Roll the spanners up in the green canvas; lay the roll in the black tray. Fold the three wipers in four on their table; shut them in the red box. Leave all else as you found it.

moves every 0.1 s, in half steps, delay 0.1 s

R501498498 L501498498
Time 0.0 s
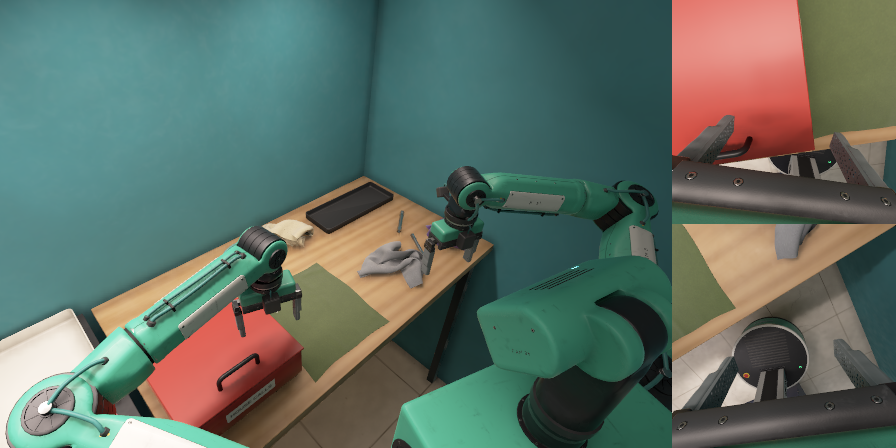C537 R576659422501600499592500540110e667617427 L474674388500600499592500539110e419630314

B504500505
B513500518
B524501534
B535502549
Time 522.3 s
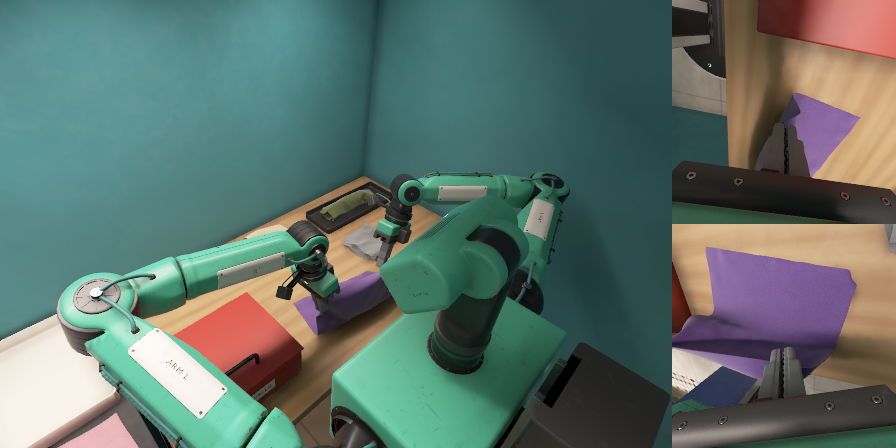C537 R540681443476592468561540569003e645635468 L501682407516599502434509574002e420617348

R495508515500520491500 L483506525494506495500
R494510517503518490500 L481508531493506496500
R493510519503518490500 L480508532493508496500
R493510519502520492500 L481508531493508496500
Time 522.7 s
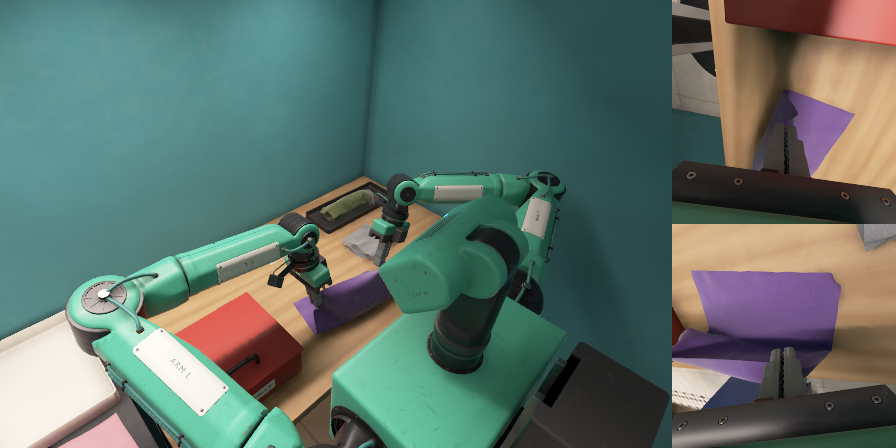C537 R539683448479594472573534559003e643634469 L498684414519598495438515577002e421621351

R494512517500520491500 L482508527494508495500e507516517
R493514514502520492500 L484512523494508495500
R491516513502520492500 L486516520493506496500
R488518514504520493500 L487518518493506496500
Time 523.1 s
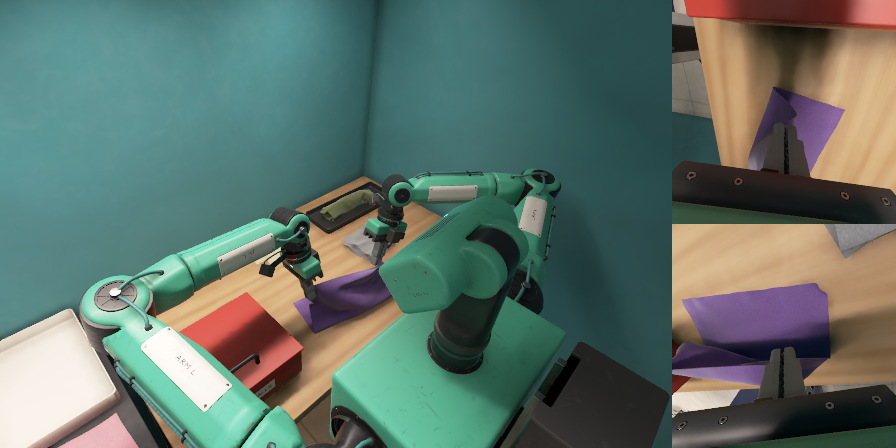C537 R538686451480595475582530549003e641634470 L495686419522597490442521579002e422624353

R488520516504520493500 L487522518493508496500
R488522516501520494500 L488524516493508496500
R488524514501520494500 L488524514492506498500
R491524513504520493500 L489524513492506498500
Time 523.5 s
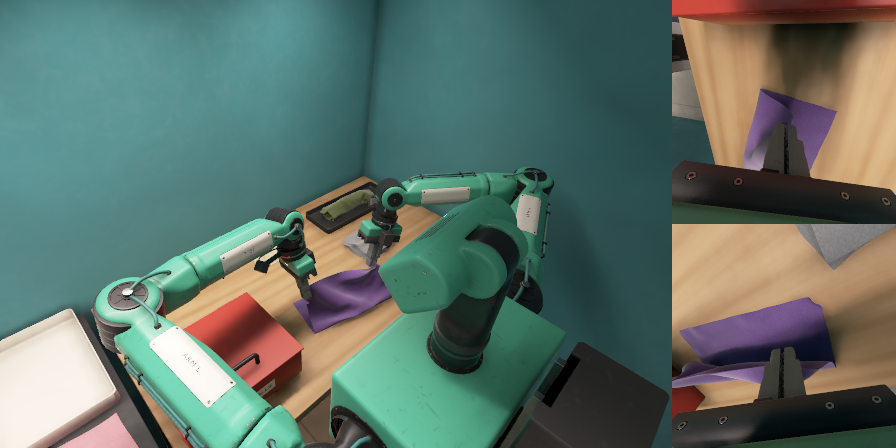C537 R535692456482596479590524535003e637634472 L492692424523596482448528580002e424630358

R492520512504520493500e480494508 L492524512493506496500
R491520509503518495500e483494507 L492522512495504497500
R492522507502516496500e481498506 L491522509495502497500
R494522508502514496500 L491524509495502497500
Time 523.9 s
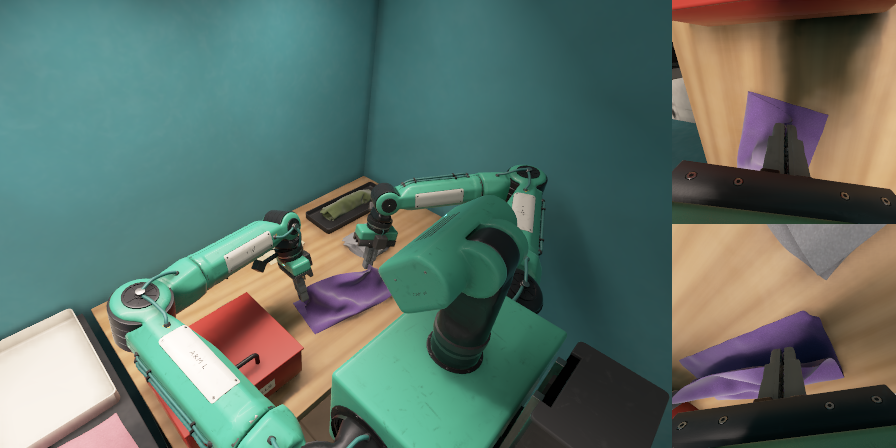C537 R533697458484597483595520523003e634633474 L490697427525594476451533580002e426634361

R494522508502514496500 L493524510495500497500
R495522506502514496500 L494524508496500498500
R495522506502514496500 L494522508496500498500
R496518505503514495500 L495518506495500497500
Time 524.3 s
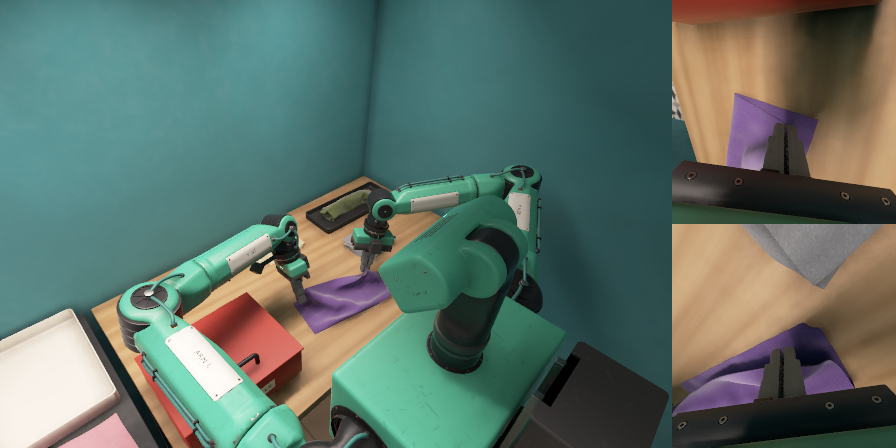C537 R532702461485598485598517513003e631634475 L488702429526593473452537579002e428639364

R496514505503514495500 L496516505495502497500
R496512503502514496500 L497512501495502497500
R498506499502514496500 L498506499495500497500
R501502498
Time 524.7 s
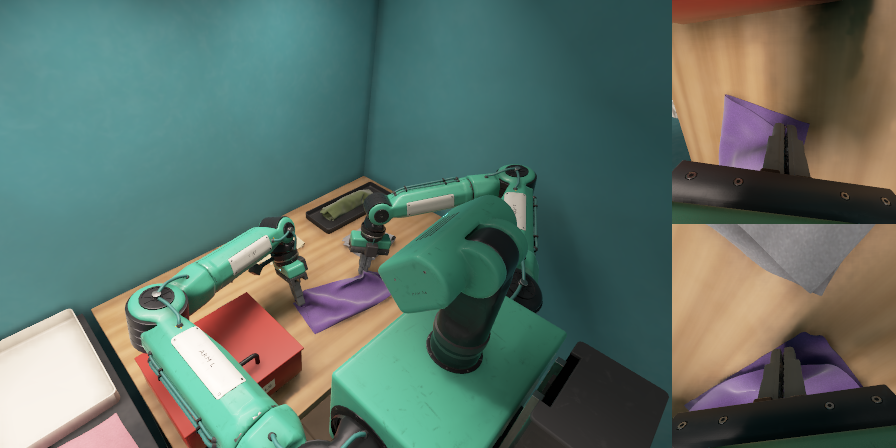C537 R531705462487598488599513503003e629634476 L488705431528591468453542578002e429641366

hold
hold
hold
R499498497500500500510 L499498497500500500510
R499498497500500500506 L499498497500500500506
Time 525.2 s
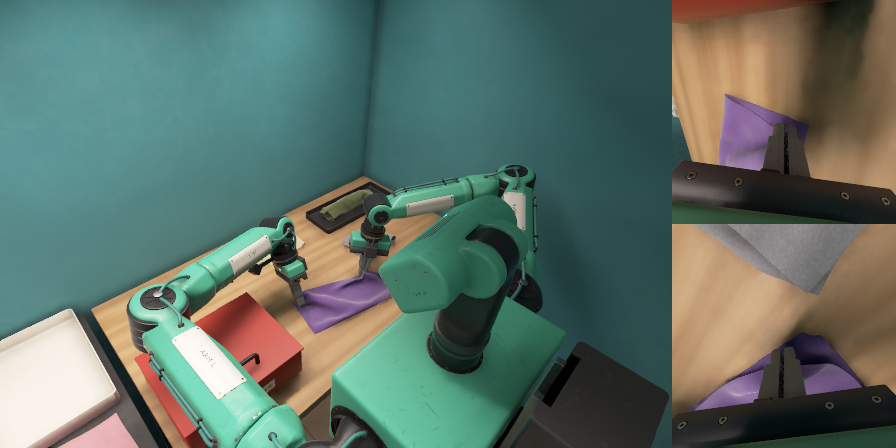C537 R531705462488599488599513502003e629634476 L488705431528591468453542578002e429641366

hold
hold
L501498498500500500497
hold
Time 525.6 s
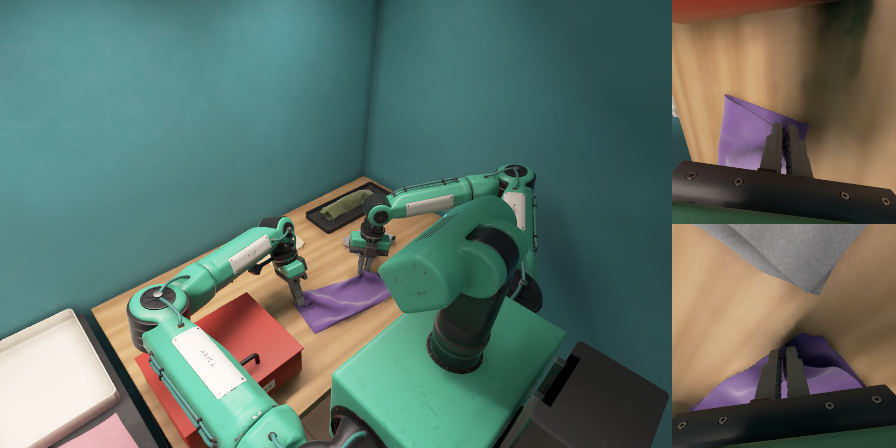C537 R531705462488599488599513502007e629634476 L488705431528591468453542578002e429641366

L499500497500500500506
hold
R501496498500500500508 L499498497500500500507
hold
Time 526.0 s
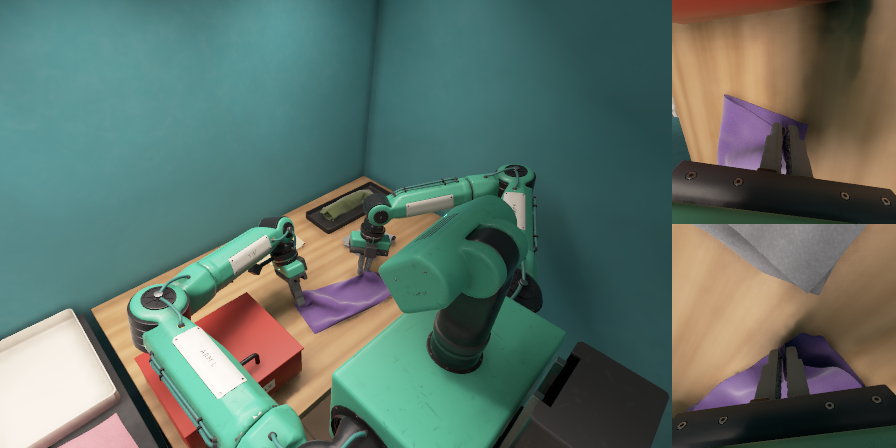C537 R531705462488599488599513502007e629634476 L487705431528590468453542577011e430641366

R502496501500500500511 L500496500502500501505
hold
R503496504502502501504 L497496501500500500500
R503494508 L493494505
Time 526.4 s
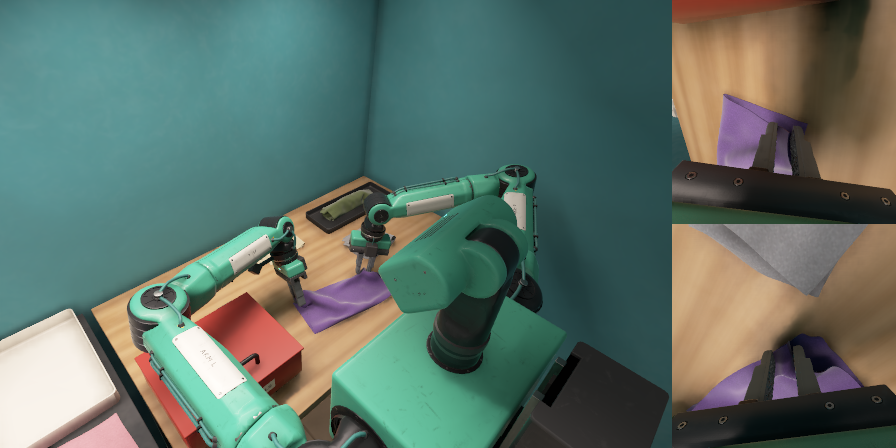C537 R532705462488598488599513502026e630634475 L487705431528591468453542578016e430641366

R505490513500500500503 L489492508500500500503
R507486517 L486490511
R507482517500500500503 L485486513
R505480513 L485484513
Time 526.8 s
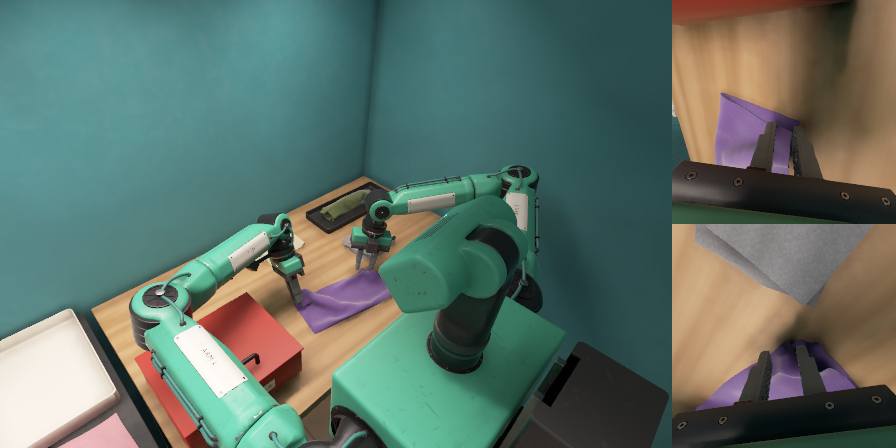C537 R533703466487598488599513502032e631634475 L485704434528591468453542577019e431641367

R501474507503496499503 L481478511504498502503
R499464502509490500500e498484499 L478470509509496504500
R498454495513486502503e501482498 L473458505513494504500
R498446490513486502500e501482498 L470448497513492504500
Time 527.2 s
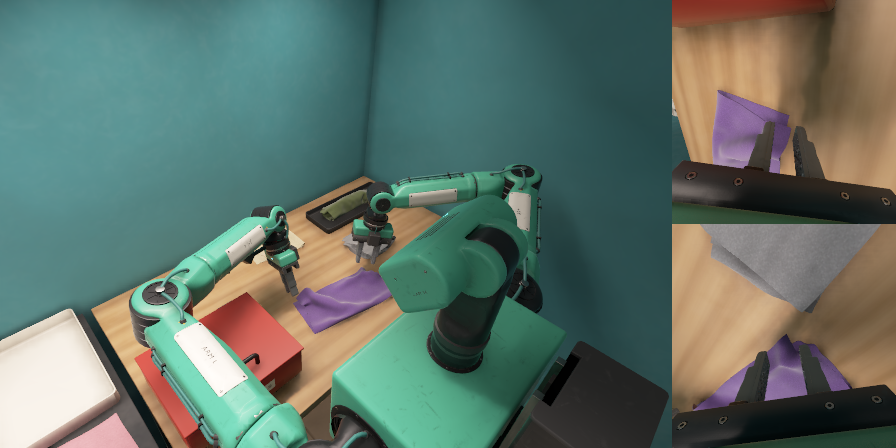C537 R533698468488599490599513505035e632632474 L481700436527592471451539578022e430638366

R498448490511486501500e494482499 L469444491513492506504
R495454491511484501500e496484500 L469444487513492506500
R495462488513484502503e491484500 L468446480513494506500
R492472480513486502500 L468452469513494506500
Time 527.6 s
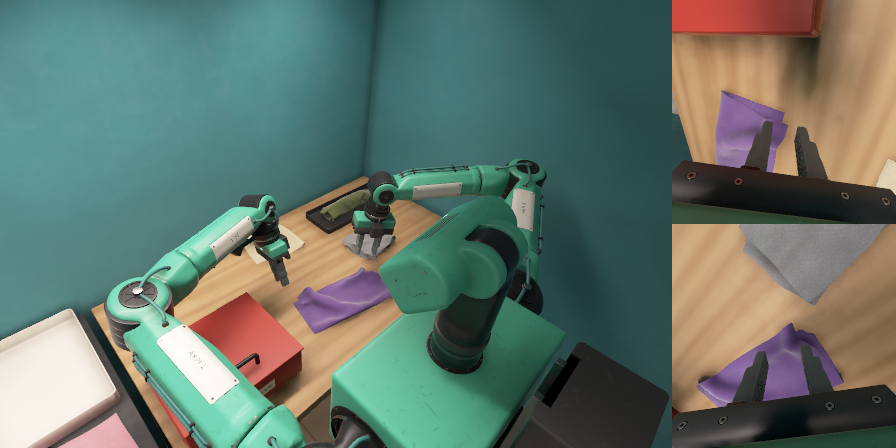C537 R532687466487599498597513519041e632628474 L474687435524595483444528578026e423629357

R489476472513486502500 L470454456513494506503e468466442
R485480462511486501500 L467452446512494503500e466464432
R482482455511486501500 L464452438511494505500e465470425
R479484452513486502500 L463454431511492505500
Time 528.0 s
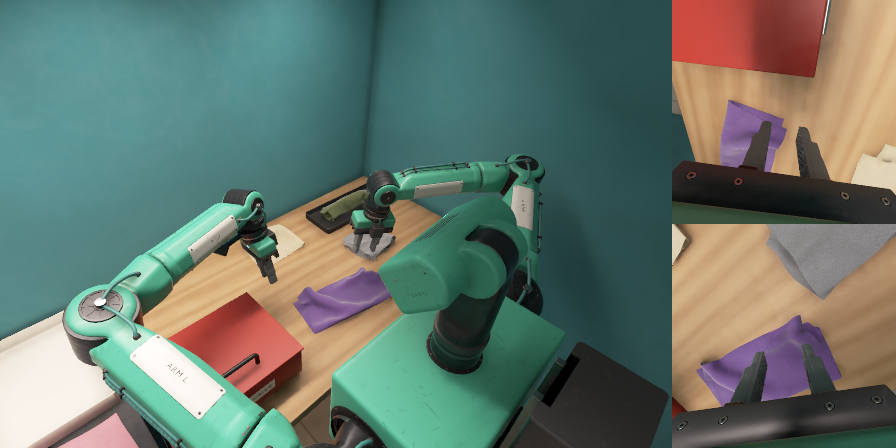C537 R530682460486599506595512530041e628624475 L467677426521598493440519578029e416622342

R478484449513484502503 L464454429511492505504
R479484447511486501500 L466458430511494505500
R479488452511486501500 L467462435511494505500
R481490457513486502500 L473468442511494505500
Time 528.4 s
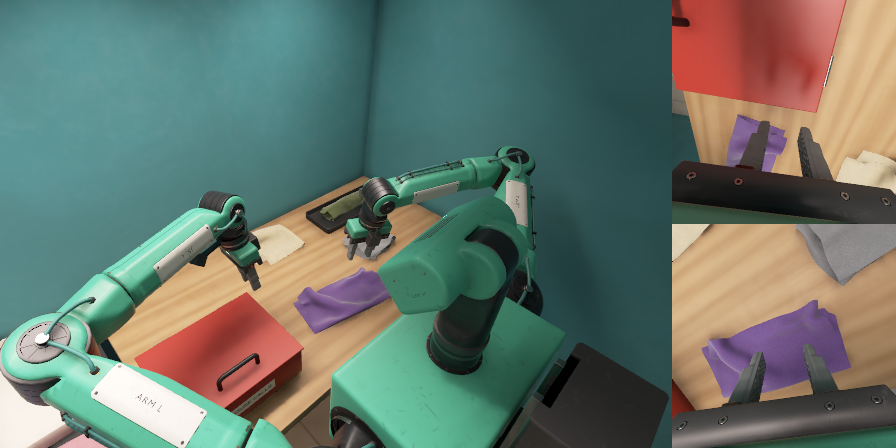C537 R525679450484598513591510541044e619620476 L459668411517599502435509576033e409618323

R485492466513486502500 L479474456511494505503
R491492478511486501500 L485484471511494505500
R495496487509488500500e482486500 L493490483507496504500
Re491492500 L497494492504498502500
